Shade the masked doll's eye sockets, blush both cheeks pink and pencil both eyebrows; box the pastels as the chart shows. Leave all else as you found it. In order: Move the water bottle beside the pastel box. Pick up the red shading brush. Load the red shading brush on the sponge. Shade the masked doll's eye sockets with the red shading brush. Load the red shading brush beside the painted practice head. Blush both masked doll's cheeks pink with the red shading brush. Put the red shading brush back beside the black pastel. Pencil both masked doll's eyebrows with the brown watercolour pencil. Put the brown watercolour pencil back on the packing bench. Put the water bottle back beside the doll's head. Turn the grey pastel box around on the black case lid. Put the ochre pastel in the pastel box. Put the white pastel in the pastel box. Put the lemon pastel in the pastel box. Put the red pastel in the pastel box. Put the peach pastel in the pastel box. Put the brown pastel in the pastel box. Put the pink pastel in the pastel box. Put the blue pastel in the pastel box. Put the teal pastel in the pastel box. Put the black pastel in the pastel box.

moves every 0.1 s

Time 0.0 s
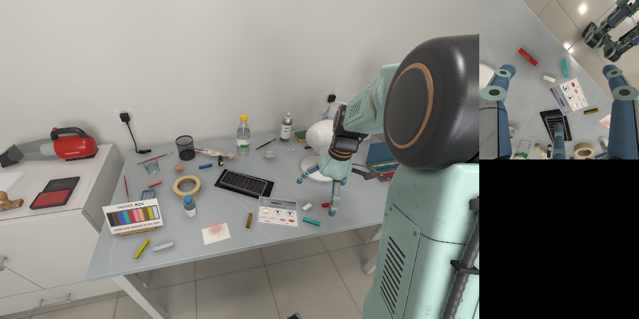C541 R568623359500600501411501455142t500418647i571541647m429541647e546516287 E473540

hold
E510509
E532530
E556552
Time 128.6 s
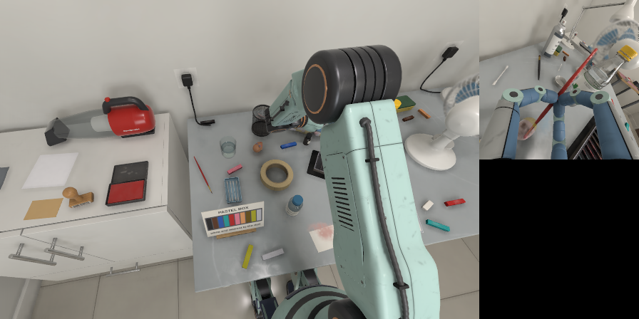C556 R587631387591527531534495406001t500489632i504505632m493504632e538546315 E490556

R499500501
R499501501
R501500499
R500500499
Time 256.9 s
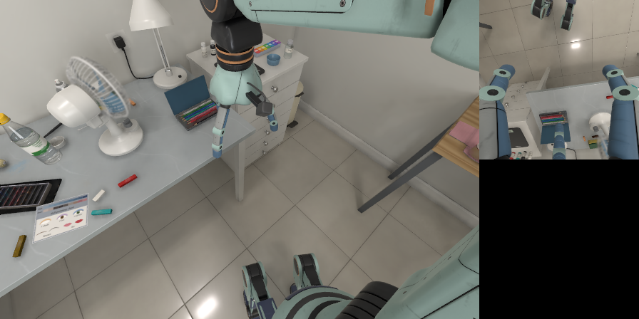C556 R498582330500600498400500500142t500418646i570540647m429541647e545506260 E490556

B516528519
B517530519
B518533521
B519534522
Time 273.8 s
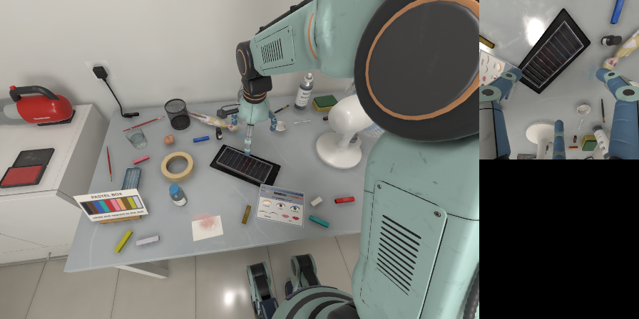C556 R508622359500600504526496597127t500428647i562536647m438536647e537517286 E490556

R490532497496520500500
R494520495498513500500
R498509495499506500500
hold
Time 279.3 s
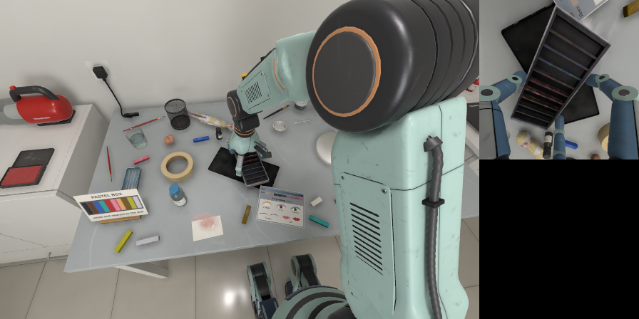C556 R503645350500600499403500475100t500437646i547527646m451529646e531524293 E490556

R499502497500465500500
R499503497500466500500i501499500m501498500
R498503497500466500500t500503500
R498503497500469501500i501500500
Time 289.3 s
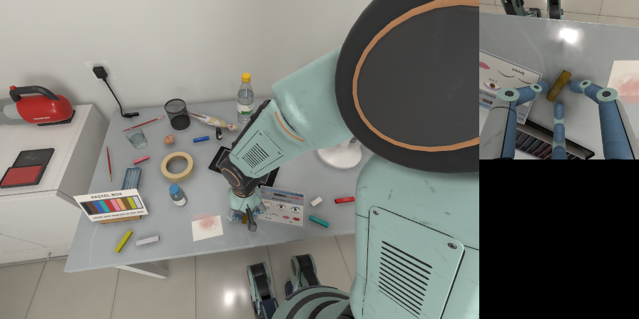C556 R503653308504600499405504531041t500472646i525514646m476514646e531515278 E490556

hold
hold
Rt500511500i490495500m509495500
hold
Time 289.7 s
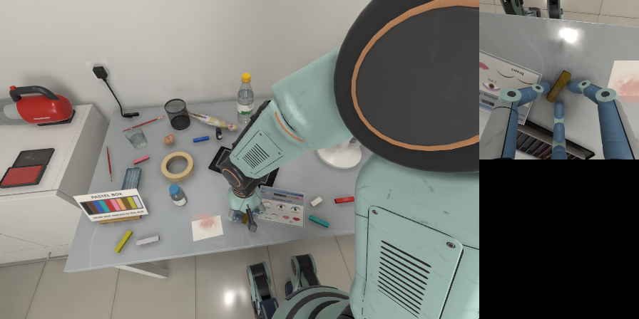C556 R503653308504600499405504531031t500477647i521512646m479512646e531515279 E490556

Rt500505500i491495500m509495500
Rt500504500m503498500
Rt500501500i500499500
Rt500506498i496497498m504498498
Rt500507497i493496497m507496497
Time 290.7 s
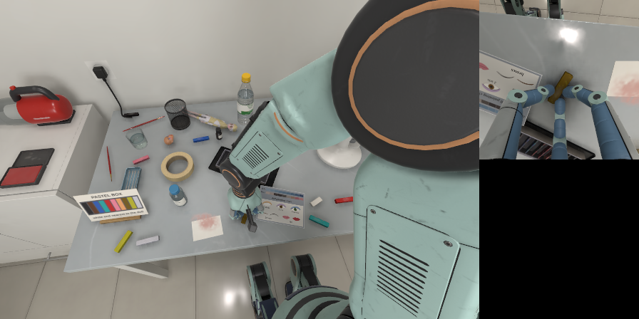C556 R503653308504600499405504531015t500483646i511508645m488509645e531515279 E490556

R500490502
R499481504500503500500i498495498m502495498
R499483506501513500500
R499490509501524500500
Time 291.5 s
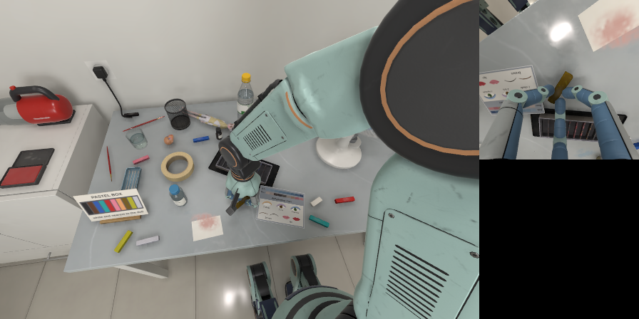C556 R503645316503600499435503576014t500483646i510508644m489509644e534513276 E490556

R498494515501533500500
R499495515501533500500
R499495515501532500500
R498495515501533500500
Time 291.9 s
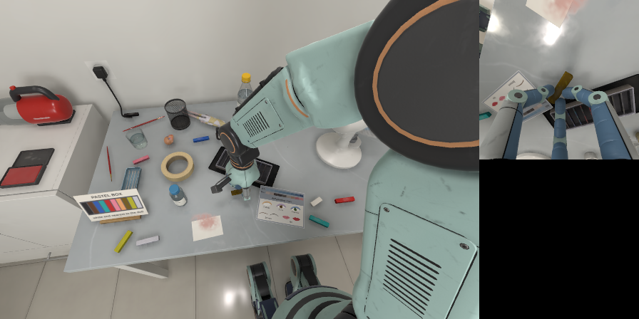C556 R502642323502600499486501599014t500483646i510508644m489509644e534514278 E490556

R498495515501533500500
R498494514501532499500
R498494515502533500500
R499495515502533500500
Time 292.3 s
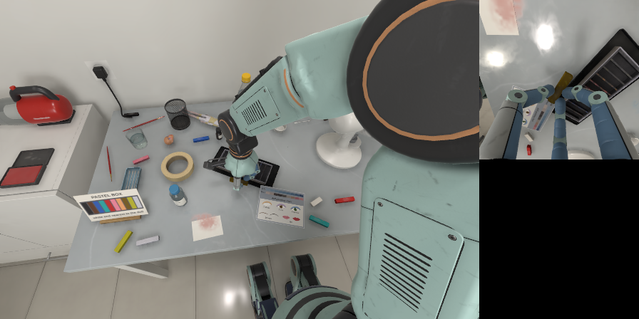C556 R501640329502600500534500594013t500483646i510508644m489509644e534515280 E490556

R499495515501532500500
R498495515501533500500
R498495514501533500500
R498494514501533500500
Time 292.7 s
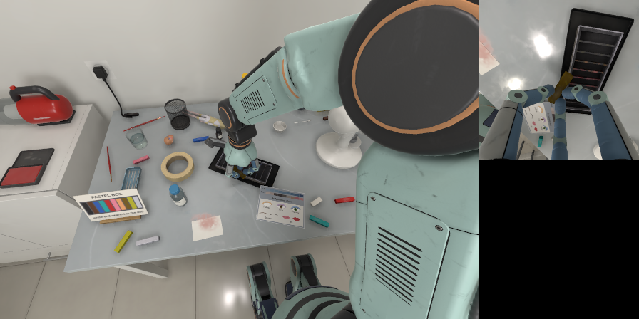C556 R500638336501600500575499566013t500483646i510508644m489509644e533516282 E490556

R499494515501532500500i498496499m502496499
R499494515501533500500
R498495515500533500500
R498495515501533500500
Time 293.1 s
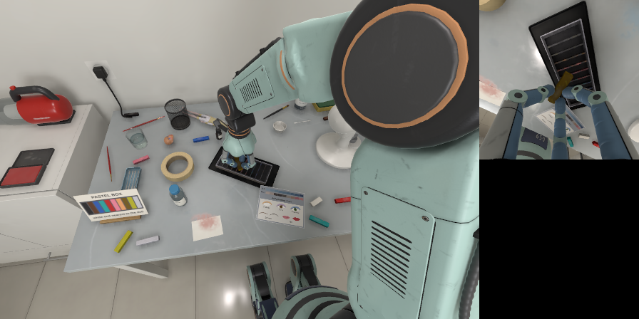C556 R500635342501600500597499523014t500483646i510508645m489509645e533518284 E490556

R498495515501533500500
R498494514501532501500
R499495513500530501500
R499496512500526500500
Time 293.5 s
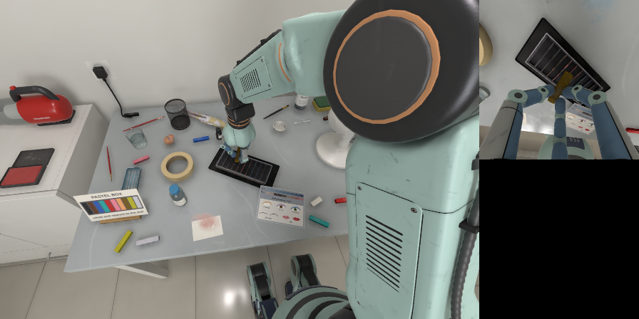C556 R499633348500600500597500476014t500483646i510508645m489509645e532519286 E490556

R499497509501519500500
R499498506501512500500
R500499502500506500500
hold
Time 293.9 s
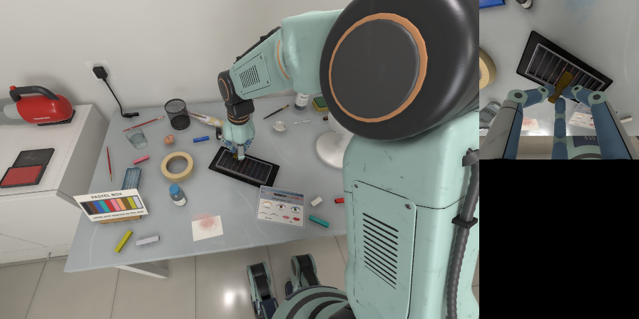C556 R499632350500600500592500461014t500483646i510508645m489509645e532520288 E490556

R500500500
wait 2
R498503501496500498500
R496506503492499496500
R494510505487498494500
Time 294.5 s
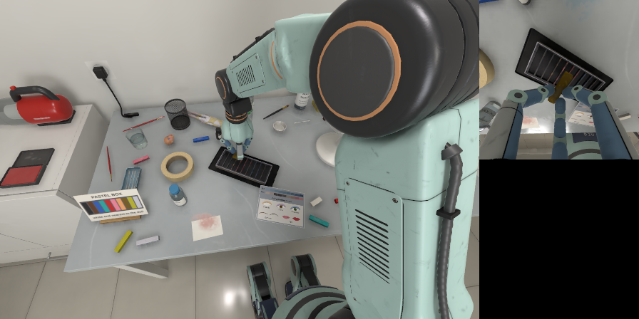C556 R498633351503600494592495461014t500483646i510508645m489509645e530523291 E490556

R493512506483498493500
R492515506481498493500
R492515506481497493500
R494514505483497493500
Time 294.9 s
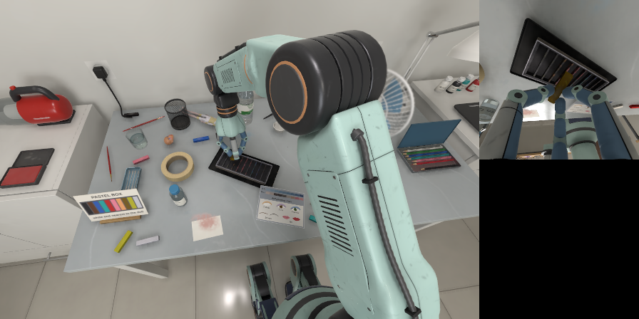C556 R495639353514594469592476469014t500483646i510508645m489509645e522539305 E490556

R496512504487499495500
R497511502493500497500
R498512501497500499500
R499511500
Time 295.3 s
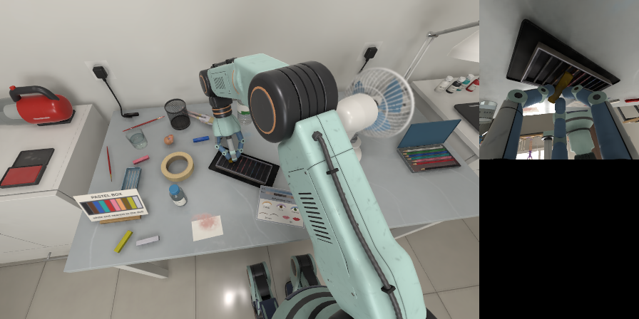C556 R494644353519588457591468473014t500483646i510508645m489509645e518550312 E490556

R500509501i498495498m502495498
R498506501
R496503502
R497500502502501503500
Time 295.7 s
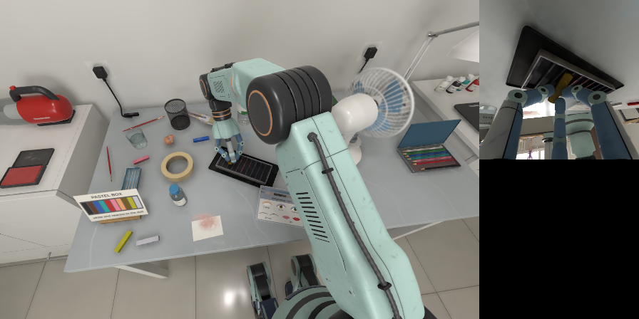C556 R493647354519588457591468473013t500483646i510508644m489508644e517553312 E490556

R499499500504503507500
R502499499506504511500i497496498m502497498
R503501498508505513500
R504504498510505513500
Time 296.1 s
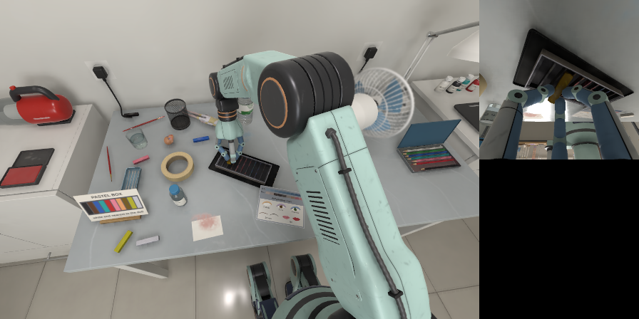C556 R493647354504593464593483467013t500483646i510508644m489508644e523544309 E490556

R505505497510505512500
R503503498507503507500
hold
hold
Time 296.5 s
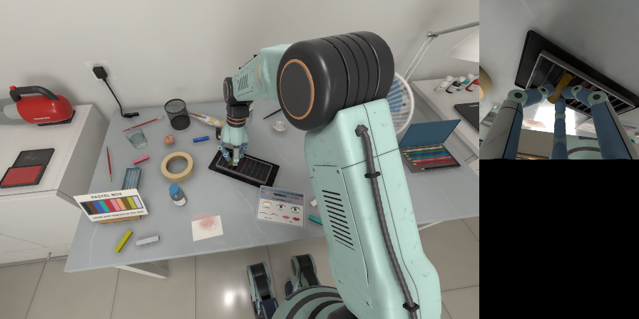C556 R494649353492596474592497461013t500483646i510508644m489508644e527538306 E490556

hold
hold
Rt500504498i500498499m500498500
Rt500499499i505501501m495501501
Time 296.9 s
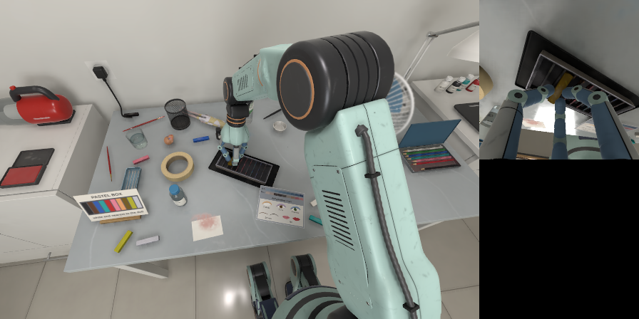C556 R494649354492596474592497461013t500483646i510508644m489508644e527538306 E490556

Rt500495500i509503502m492503502
Ri509503502m491503502
Rt500496501i507502502m494502502
Rt500499501i503501501m498501501
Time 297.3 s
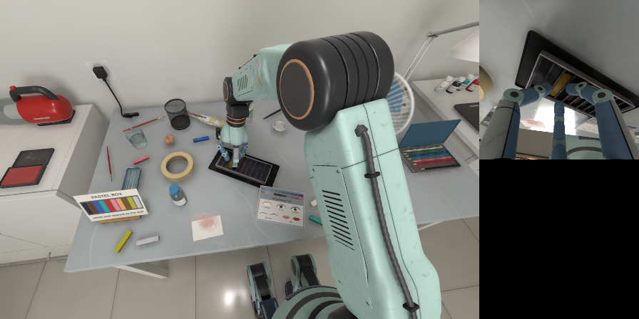C556 R494649354492596474592497461029t500478646i519511646m481511646e527538306 E490556

hold
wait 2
R501490498t500494500i504503500m495502500
R502481492500498501500i505503500m495503500
R504484474502492502500
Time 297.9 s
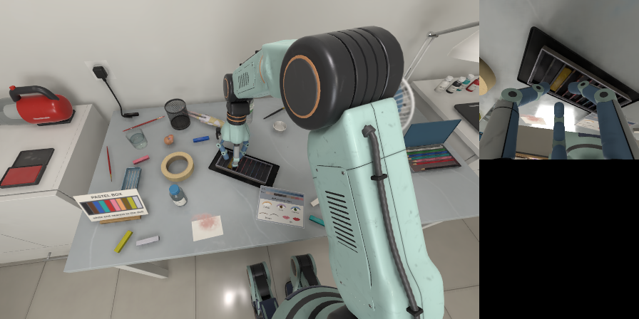C556 R494645352492596474593498463037t500473647i523513647m477513647e528535303 E490556

R507493457503487503500m498501500
R509497447503484504500
R510497442503482504500
R510497441503482503500
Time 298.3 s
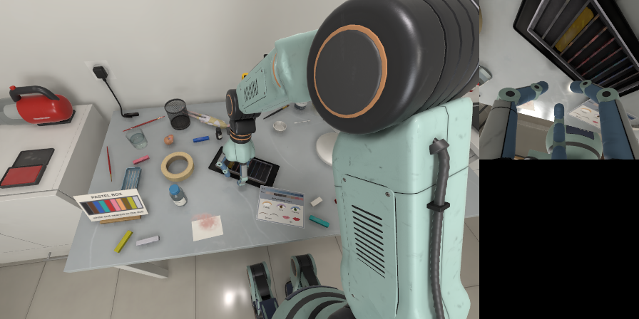C556 R498643331492597477599504484041t500472647i525514647m475514647e531522290 E490556

R509498443503481503500
R503498448503478504500
R495497456504476504500
R487497466504473504500
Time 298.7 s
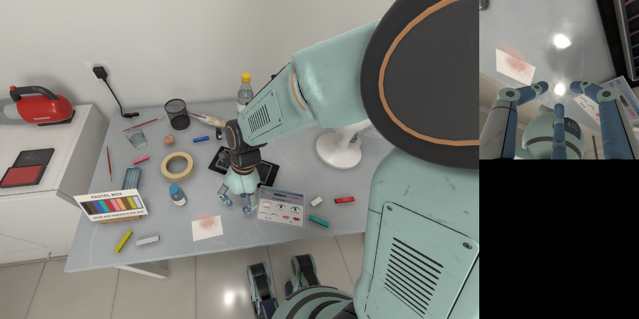C556 R499642309494598481598509517041t500472647i525514647m475514647e535513277 E490556

R482497474504469504500
R479497478505468504500
R477497478505468505500
R479497477504468504500
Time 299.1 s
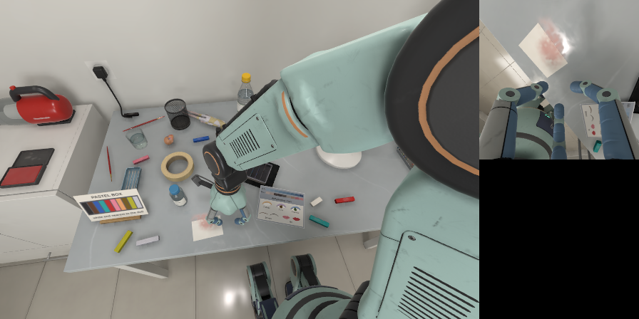C556 R490640298496599487579512560041t500472647i525514647m475514647e534511271 E490556

R479497477504468503500
R479497478504468503500
R478497479504469502500
R472497482504471502500
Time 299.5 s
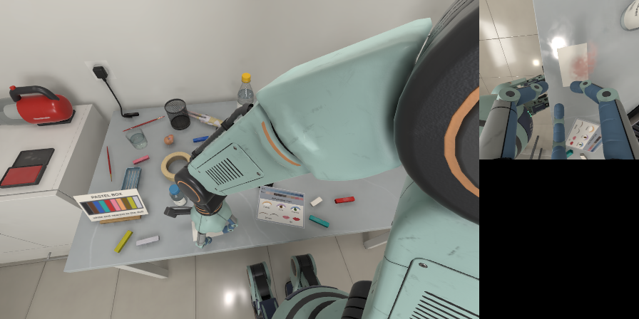C556 R481639288498600492541508591041t500472647i525514647m475514647e531510268 E490556

R463497487503473501500
R453498497503477501500
R445499504502481501500
R442499507502482500500
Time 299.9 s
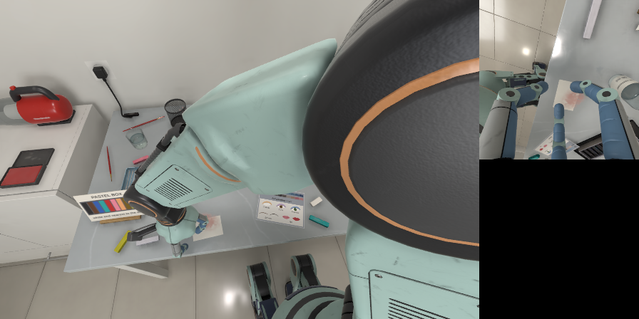C556 R464638286499600496509504599041t500472647i525514647m475514647e519514269 E490556

R443499507502483500500
R447499507502483501500
R454499506502485501500
R466499504501490501500
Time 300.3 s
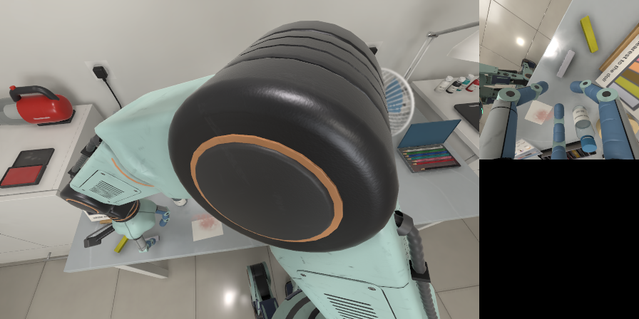C556 R438637289500600499481501598041t500472647i525514647m475514647e505523271 E490556

R478499502501494501500
R489500502
R497500501500499500500
hold
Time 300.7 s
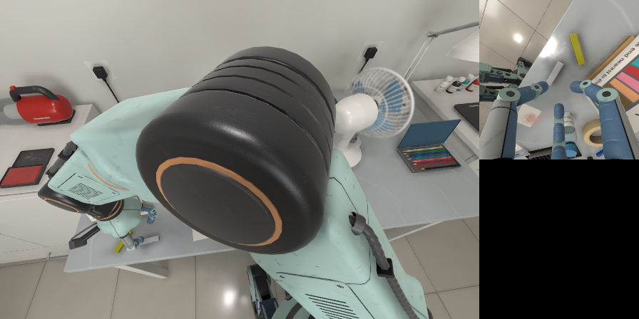C556 R432637290500600500475500597041t500472647i525514647m475514647e501525271 E490556

hold
hold
R502511498499500500500
R504522497498500500500
R504528497498500500500
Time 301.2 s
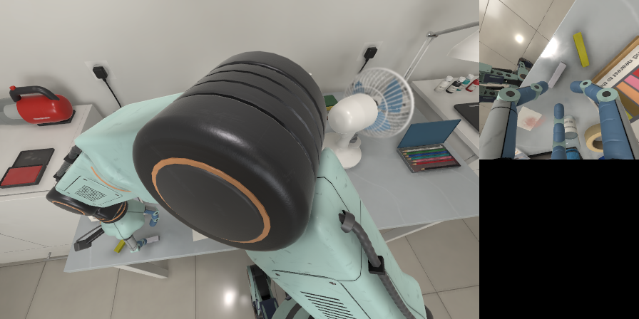C556 R433642289500600498475502597041t500472647i525514647m475514647e499527272 E490556

R504529497498501500500
R503526497
R501519499500500500500
R501509500
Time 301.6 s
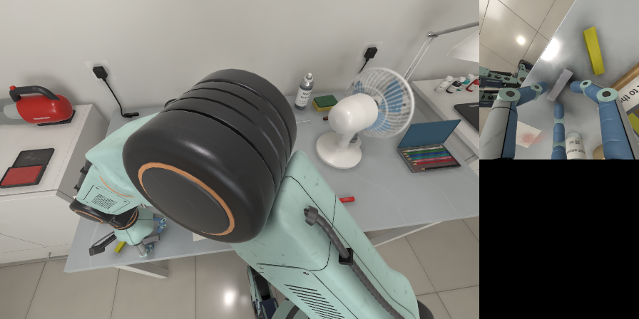C556 R434652288501600497476503597041t500472647i525514647m475514647e495531274 E490556

R501503500
hold
hold
Rt500512499i490494500m510494500
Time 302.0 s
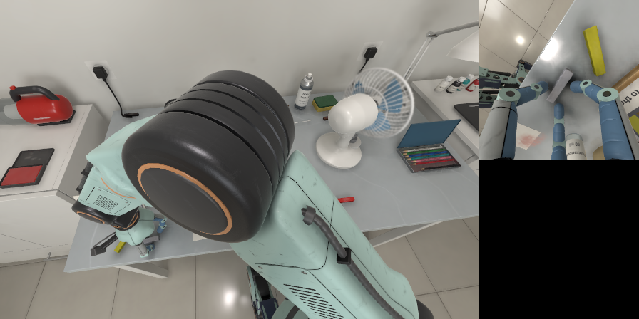C556 R434653288500600497476503597040t500472647i525514646m476514646e495531274 E490556

hold
Rt500506500i491495500m506497500
Rt500503500m504498500
Rt500502499i498499499m503498499
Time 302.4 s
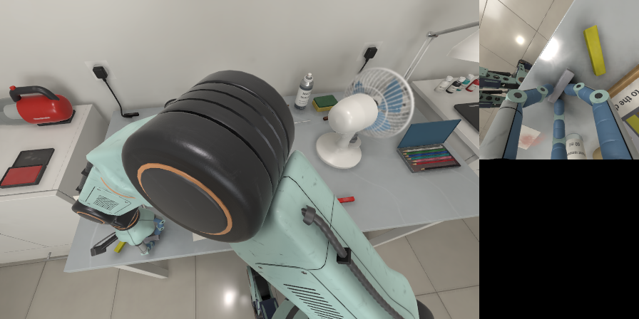C556 R434653288500600497476503597022t500481647i516509647m484510647e495531274 E490556

Rt500506497i494497496m507496496
Rt500506497i494496496m507496496
Rt500507497i494495497m506495497
Rt500506498i496496498
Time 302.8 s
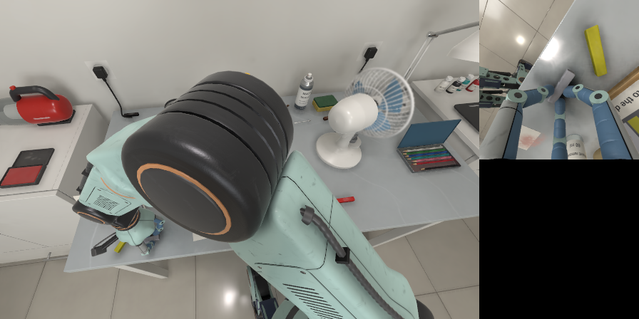C556 R434653288500600497476503597015t500483646i512509644m488509645e495531274 E490556

Rm504496498
hold
R501495500
R504485500500501500500
R516481501500507500500
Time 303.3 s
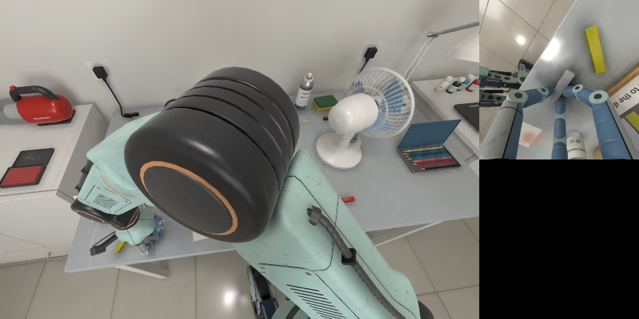C556 R435650288500600497476503597015t500483646i512509644m489509645e497530273 E490556

R534486503501515500500
R549491505501522499500
R556493504500525499500
R555493507500526499500
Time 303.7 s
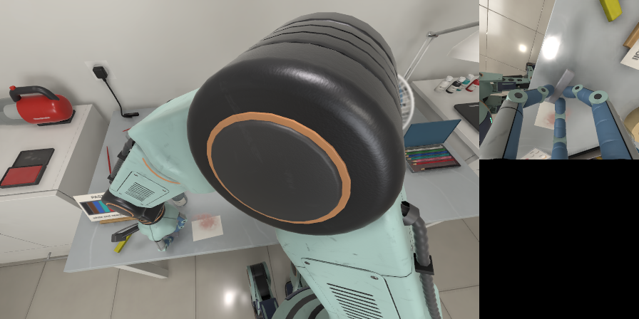C556 R454646290500600497505503600015t500483646i512509644m489509645e510520273 E490556

R550493512500528499500
R541493517501529498500
R534493521501532498500
R528492523501532499500
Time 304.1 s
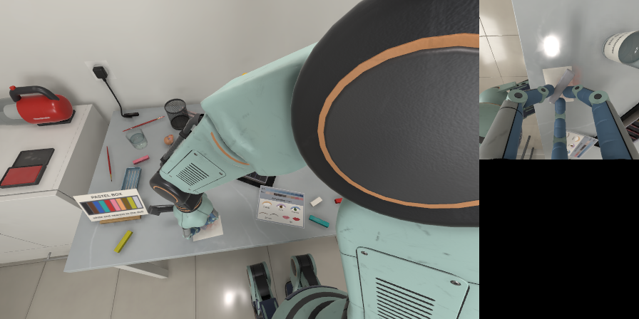C556 R472643297500600498548502588015t500483646i512509644m489509645e523514272 E490556

R526492525500533499500
R526492526500533499500
R526492527501533498500
R525492528501533498500
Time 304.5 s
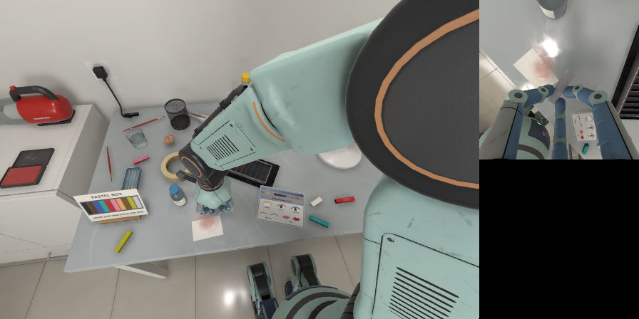C556 R484639308500600498584501554014t500483646i512509644m489509645e530512273 E490556

R523493528501532499500
R521493531501531499500
R517493537501530499500
R512493544501528499500
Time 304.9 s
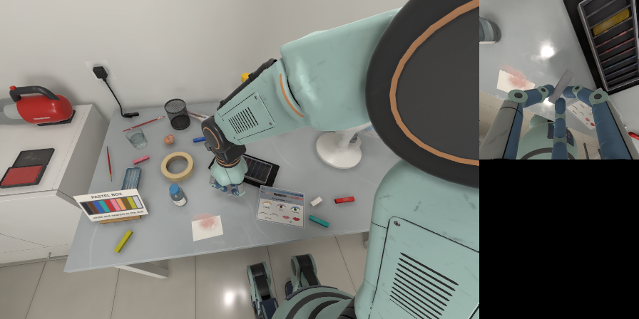C556 R493636320500600499599501515014t500483646i512509644m489509645e533513275 E490556

R507494551501526499500
R503494554501525499500
R501495550501522500500
R501496541501518500500
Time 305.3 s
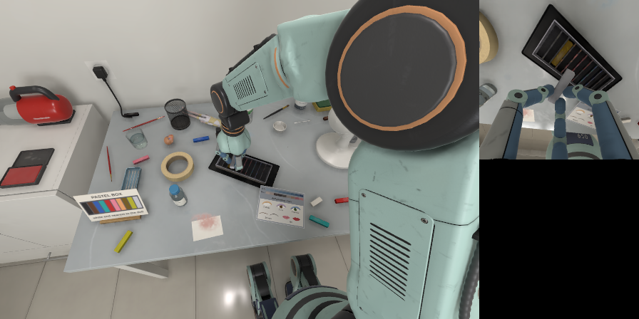C556 R496633344500600499596500472014t500483646i512509644m489509645e532518285 E490556

R501497529501512500500
R500498516501506500500
R500500506501503500500
R500500501
